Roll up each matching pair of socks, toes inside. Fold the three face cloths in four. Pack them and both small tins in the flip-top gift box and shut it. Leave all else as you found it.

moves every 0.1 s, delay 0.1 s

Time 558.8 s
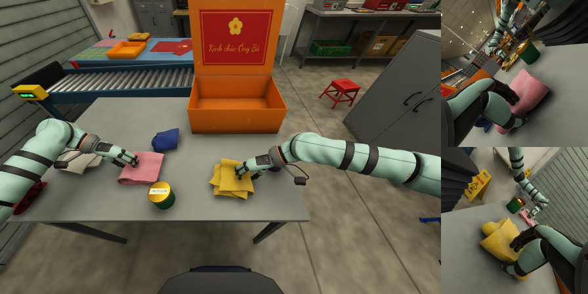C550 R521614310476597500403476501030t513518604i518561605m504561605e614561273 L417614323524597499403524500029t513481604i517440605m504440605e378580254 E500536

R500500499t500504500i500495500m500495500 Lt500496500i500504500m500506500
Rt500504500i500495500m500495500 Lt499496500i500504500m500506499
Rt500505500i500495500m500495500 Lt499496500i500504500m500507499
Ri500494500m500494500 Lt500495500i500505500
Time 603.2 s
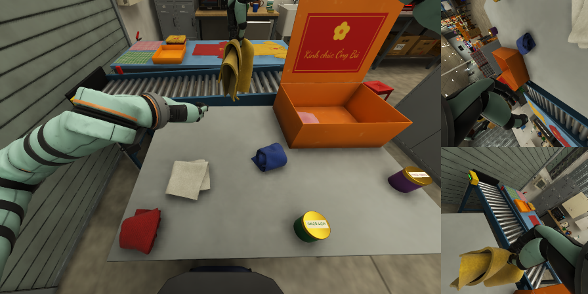C550 R509530359500600500458500591000t508533604i518543606m504548607e570508288 L479558331492538592401484498029t512482604i517440605m504440605e395565281 E500536

hold
hold
hold
hold
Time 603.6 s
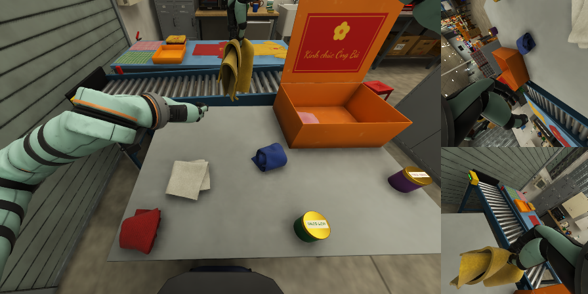C550 R509530359500600500458500591000t508533604i518543606m504548607e570508288 L479558331492538592401484498029t512482604i517440605m504440605e395565281 E500536

hold
R501498498500501503500
R502499497500502505500
R503499497501502507500
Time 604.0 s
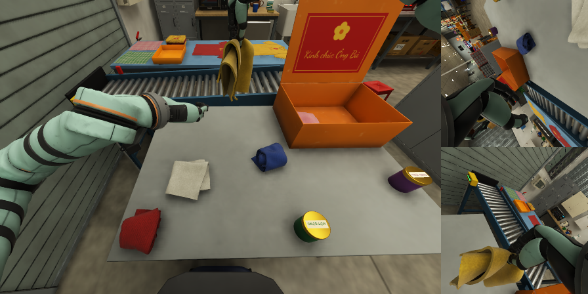C550 R509530359497600500459499591000t508533604i518543606m504548607e571508288 L479558331492538592401484498029t512482604i517440605m504440605e395565281 E500536

R503499497501502509500
R504499497500503510500
R504499497500503510500
R503499497500503511500
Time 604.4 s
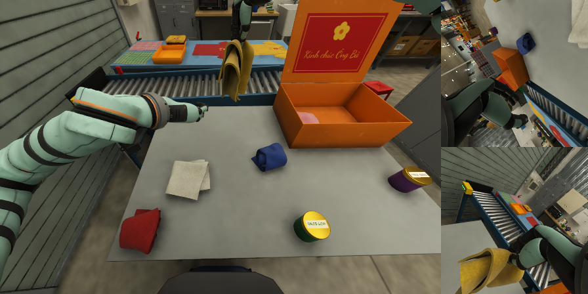C550 R510530358486599501463493593000t508533603i518543606m504548607e577510287 L479558331492538592401484498029t512482604i517440605m504440605e395565281 E500536

R504500497500503512500
R504500497500504513500
R504500496500504513500t511537477
R504500496501504513500
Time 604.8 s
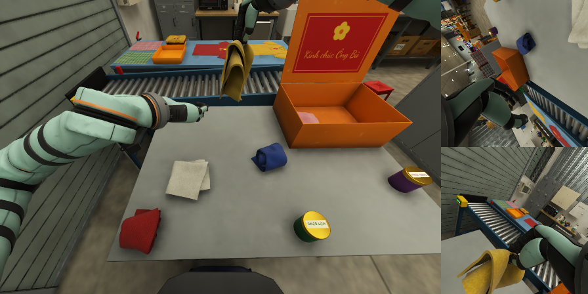C550 R511531358467594503471486595000t507533603i518543606m504548607e585513286 L479558331492538592401484498029t512482604i517440605m504440605e395565281 E500536

R503500497501504514500
R503500497500503513500
R504500497500503513500
R503500497500504512500
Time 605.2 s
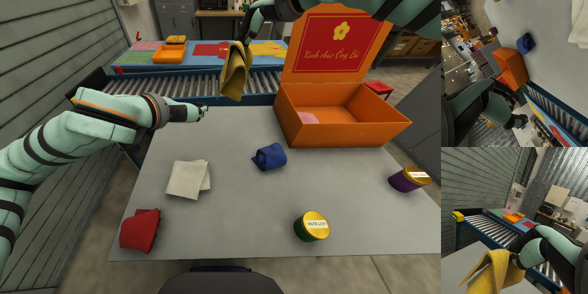C550 R511531357449586506479481596000t507534603i518543606m504548607e592516284 L479558331492538592401484498029t512482604i517440605m504440605e395565281 E500536

R503500497500504511500
R503499497501503511500
R502500497501503510500
R502500497500503509500e506503497
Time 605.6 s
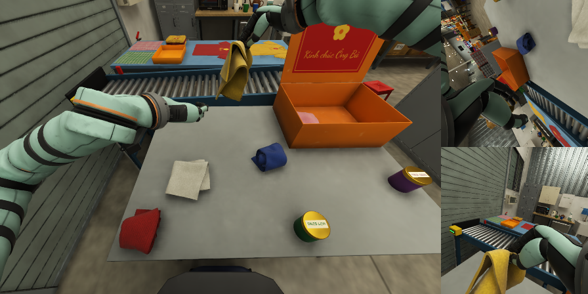C550 R512531356435576510489477597000t507534603i518543606m504549607e598519282 L479558331492538592401484498029t512482604i517440605m504440605e395565281 E500536

R502500497500502508500
R502499498500501506500
R501499498500501505500
R500499498
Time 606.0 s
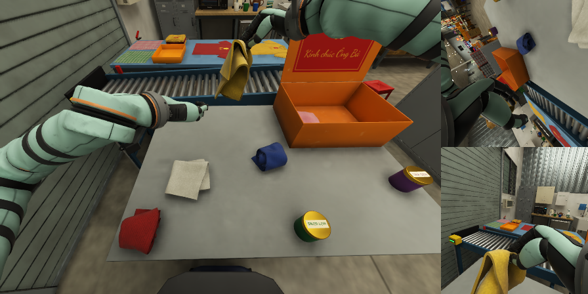C550 R513531356428568512494476597000t507534603i518542606m504549607e601520280 L479558331492538592401484498029t512482604i517440605m504440605e395565281 E500536

Rm501482490
hold
hold
hold
